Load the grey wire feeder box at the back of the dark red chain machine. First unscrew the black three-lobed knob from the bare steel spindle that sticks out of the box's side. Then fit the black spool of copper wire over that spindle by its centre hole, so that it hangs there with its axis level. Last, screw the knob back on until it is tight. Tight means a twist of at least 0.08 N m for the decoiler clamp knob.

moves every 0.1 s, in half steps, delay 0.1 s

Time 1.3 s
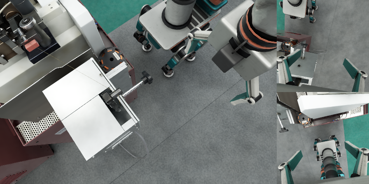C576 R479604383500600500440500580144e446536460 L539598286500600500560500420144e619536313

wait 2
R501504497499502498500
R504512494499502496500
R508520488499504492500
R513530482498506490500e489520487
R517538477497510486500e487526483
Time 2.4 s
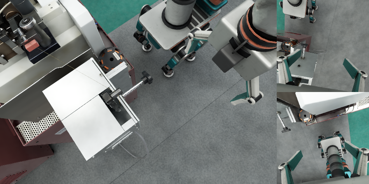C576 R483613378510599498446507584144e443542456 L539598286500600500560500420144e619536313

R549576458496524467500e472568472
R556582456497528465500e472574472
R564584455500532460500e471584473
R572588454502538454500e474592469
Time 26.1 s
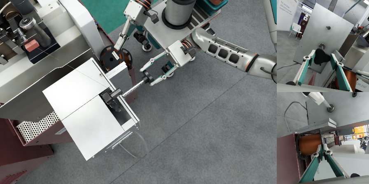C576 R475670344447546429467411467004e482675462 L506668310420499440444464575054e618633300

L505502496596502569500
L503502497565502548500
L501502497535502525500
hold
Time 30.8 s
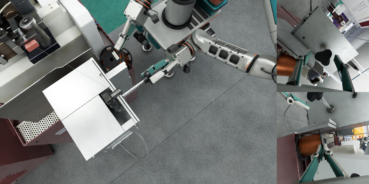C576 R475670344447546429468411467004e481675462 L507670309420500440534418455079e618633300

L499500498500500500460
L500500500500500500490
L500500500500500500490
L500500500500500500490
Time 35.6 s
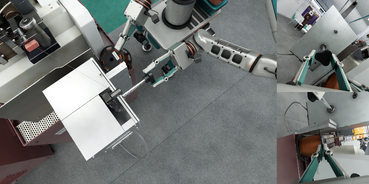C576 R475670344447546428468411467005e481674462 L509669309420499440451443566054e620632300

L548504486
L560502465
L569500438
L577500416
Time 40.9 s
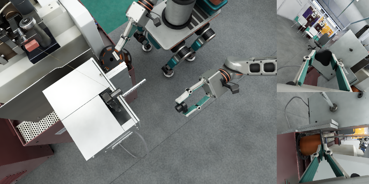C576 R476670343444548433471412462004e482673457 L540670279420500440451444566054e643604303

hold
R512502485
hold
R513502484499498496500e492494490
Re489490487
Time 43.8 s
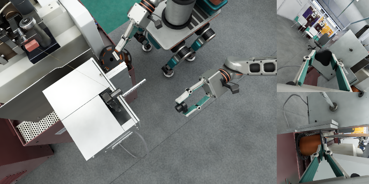C576 R476670342441548435471412462004e480671454 L540669279420500440451444566054e644605303

hold
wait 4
R512502485499498496500e497492491
Re491490488
hold
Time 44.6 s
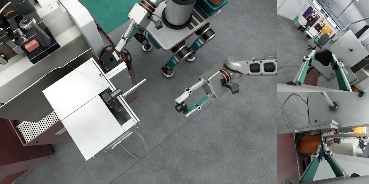C576 R476670342440548436471412462004e480671454 L540669279420500440451444566054e644604303

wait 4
R512500485
hold
hold
R512502485499498496500
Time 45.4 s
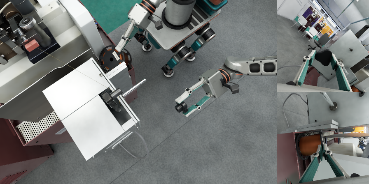C576 R476670342440548436471412462004e480670453 L539669279420500440451444566054e644605303

hold
hold
R512502487
hold
hold
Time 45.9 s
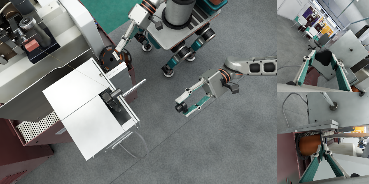C576 R476670342439548437471412462004e480670453 L539669279420500440451444566054e644604303

hold
hold
Re495492491
R512500485499498496500e489490489
Re489488489
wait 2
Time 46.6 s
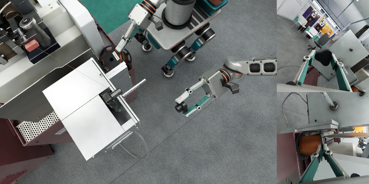C576 R476670342439548437471412462004e479669452 L539669279420500440451444566054e644604303

hold
R513502484
hold
R513502484499498496500
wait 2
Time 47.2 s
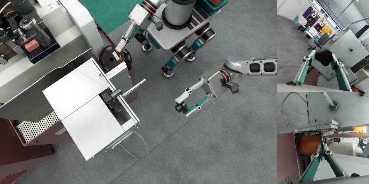C576 R476670342438548438471412462004e479669452 L539669279420500440451444566054e644604303

hold
hold
hold
hold
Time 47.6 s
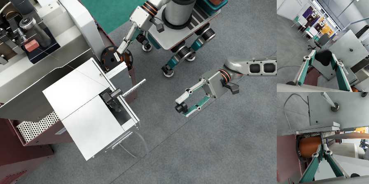C576 R478671340439550438469413461004e480669451 L540670279420500440451443566054e644604303

R504494499497500503500e489496498
R506496500495500504500e486494497
R509498501494502507500
R510502505493504509500
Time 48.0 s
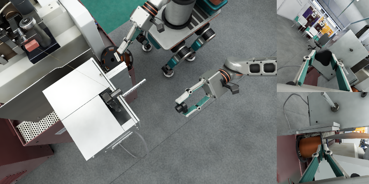C576 R478672341439549438469413462004e480669450 L540670279420500440451443566054e644605303

R514506508491506510500
R516508513489506511500
R516510515487506511500
R515512518487506511500
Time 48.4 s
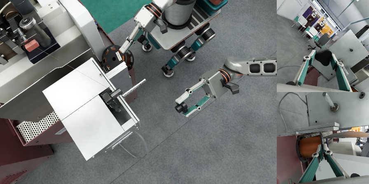C576 R481673342435543438472410467004e481670451 L540670279420500440451443566054e644604303

R518512519485506510500
R517510522485504510500
R517508522486504507500
R517506522487504505500
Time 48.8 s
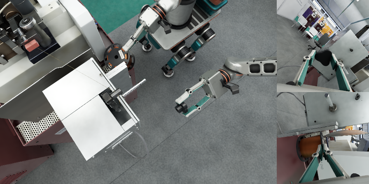C576 R484675345431533436477406476004e482672455 L540670278420500440451443566054e644604303

R515504518491502505500
R513500512496500506500
R509500507
hold
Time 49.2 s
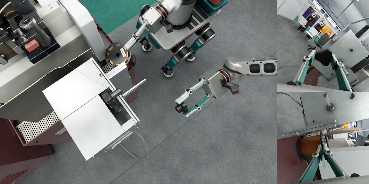C576 R485677348428526435479404484004e483673457 L540670278420500440451443566054e644604303

hold
R503500503503498501540
R503498503503498501540
R506498504503498501540
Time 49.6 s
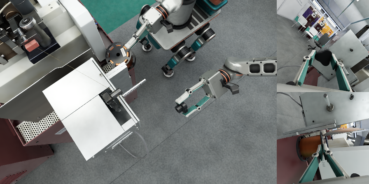C576 R485677348428525435480403484004e483673457 L540670279420500440451443566054e644604303

R507498508502500499540
R510500509497502497540
R513498512490504491540
R516498513480508482540e521510509
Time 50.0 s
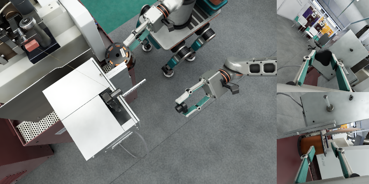C576 R487676349428526435479403485075e484674458 L540670279420500440451443566054e644605303

R512500510469514475517
R508504505458518467500
R505506502450522459500e531510508
R504506500445522454500e522506501
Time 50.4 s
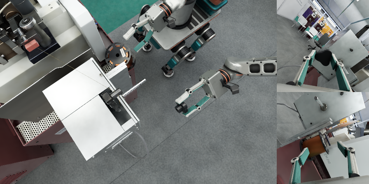C576 R489676351427525436464407505105e488676460 L540670279420500440451443566054e644605303

R502506499442524453500e507498491
R501508497442524453500e499494485
R501508497442524453500e494490483
R501508497441524451500e496492484
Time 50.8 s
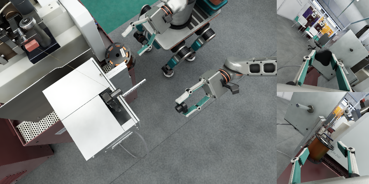C576 R489678350425524438444427539105e490676459 L540670279420500440451443566054e644605303

R502510499441524451500e496492484
R502508499441524451500e496490482
R502508499444524453500e492488479
R501506497448522458500e490488480
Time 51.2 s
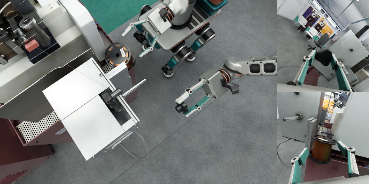C576 R489679350423524440436462567105e490675457 L540670279420500440451443566054e644605303

R501506497454518462500e491490482
R502506499465514470500e493492488
R500504500475510479500
R500502500487506488500
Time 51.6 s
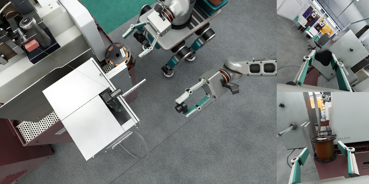C576 R490680350423525442439494579105e488673454 L540670279420500440451443566054e644605303

hold
R500500500
hold
hold
R489504493500500500496
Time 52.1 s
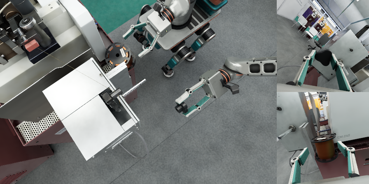C576 R490680350422526443440500580105e489673453 L540670279420500440451443566054e644604303

R475508486498500501500e479490491
R459512477e470486488
R453514471e465482485
R453514471e469482486
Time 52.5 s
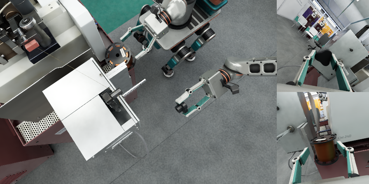C576 R485682347422525442441500580101e486672452 L540670279420500440451443566054e644605303

R457514471500500500500e474482486
R460512472e477484485
R462512473
R462512473
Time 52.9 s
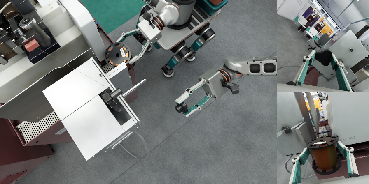C576 R478684342422525443441500581101e482669450 L540670279420500440451443566054e644604303

R465510475
R470504477
R479496482
R486492490
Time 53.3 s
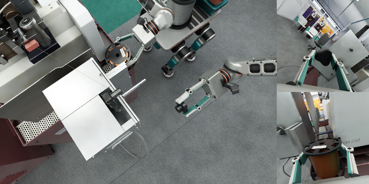C576 R473685338422525443441500581101e479667448 L540670279420500440451443566054e644605303

R492490495
hold
hold
R497492499500500500490
R497492499500500500490
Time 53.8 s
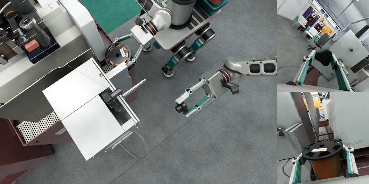C576 R471685338422525442441500580101e478666447 L540670279420500440451443566054e644605303

R497492499500500500490
hold
R499492498500500500490
R499492498500500500490
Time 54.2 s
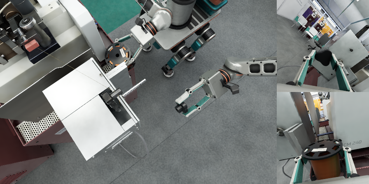C576 R471685337422525442440500580091e478666447 L540670279420500440451443566054e644604303

R499492498500500500490
R499492498500500500490
R499492498500500500490
R499490498500500500490
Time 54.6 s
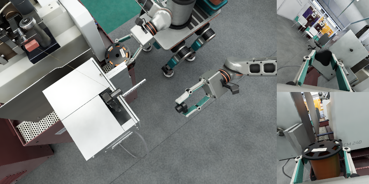C576 R471685337422525442440500580088e478666447 L540670279420500440451443566054e644604303

R499488498500500500490
R499484498
R499480498
R503474501e494494496
R507466506
R518460515496500501500
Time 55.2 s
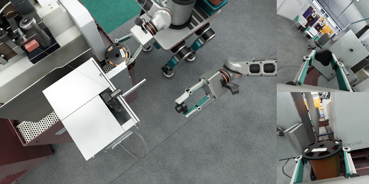C576 R471684337422526442440500580088e478666447 L540670278420500440451443566054e644605303

R532456524497500503500
R549446535496500506500
R561442543495500508500e527520516
R564444546494500507500e529520515
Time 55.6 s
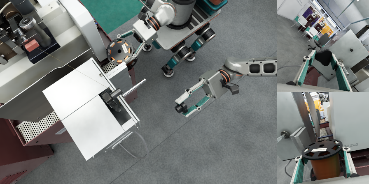C576 R475678341422524442440500580088e479667448 L539670278420500440451443566054e644604303

R559452544494500507500e530518512
R547462534494502507500e525514510
R532472524
R518480515
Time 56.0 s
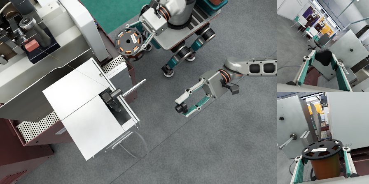C576 R485671348421519441440500580088e483670451 L540670278420500440451443566054e644604303

hold
R503490503
hold
R503494501
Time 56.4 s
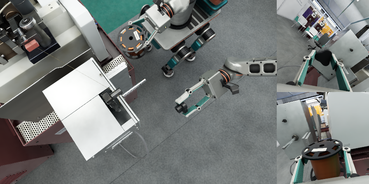C576 R487669349421518442441500581088e485671451 L540670278420500440451443566054e644604303

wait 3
R503492501
hold
hold
R504494500503496503500
R506492500506494504500
R510492498514488510500
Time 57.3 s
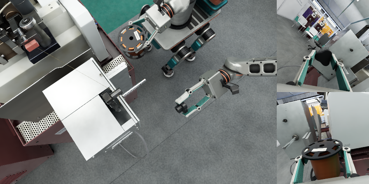C576 R487669349421517441440499580088e485671451 L540670278420500440451443566054e644604303

R512490498520482514500
R515490494526476518500
R519490493529472521500
R521488492532470522500e447470490
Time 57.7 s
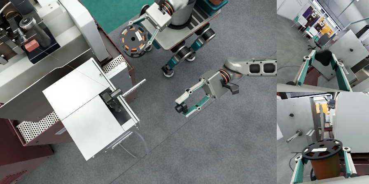C576 R489669349426519435432485572088e481669451 L540670278420500440451443566054e644605303

R521490492532470524500e446466486
R521488492534470523500e447464484
R519490493534470523500
R519490493534470523500
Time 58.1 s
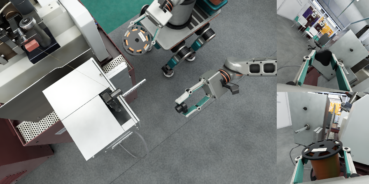C576 R493668347436523427424463554088e472664450 L540670278420500440451443566054e644604303

R521490494533470526500
R521488494533468526500e456456480
R519488495535470525500e457452477
R519488493535470525500
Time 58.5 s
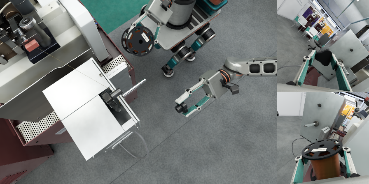C576 R496668346446530421423444531088e464659447 L540670278420500440451443566054e644605303

R521490494535470525500
R521490494535468525500
R521488494535468525500
R519488495535470525500e472442470
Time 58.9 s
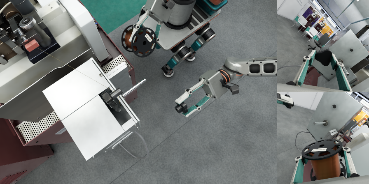C576 R500667344456539419428430505088e458650443 L540670278420500440451443566054e643604303

R519488495535470525500
R521488494535470525500
R519490495535470525500
R519488495535468525500
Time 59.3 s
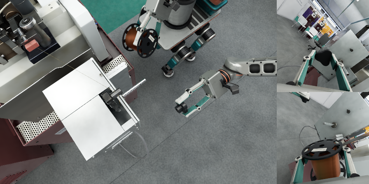C576 R503666343465550421440423478088e454641439 L540670278420500440451443566054e643604303

R520488497535468525500e489438466
R520488497533468526500e495436463
R520488497533468526500e499438464
R519490493529466526500e498444471
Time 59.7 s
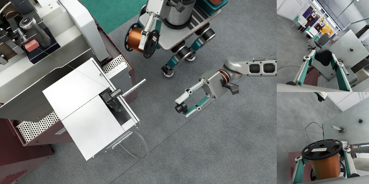C576 R506666342472561426456423454088e451631434 L540670278420500440451443566054e643605303

R520488490525464523500e493444477
R521490488519460516500e487448488
R522490485516456513500e482454496
R522490483510452509500e477462507
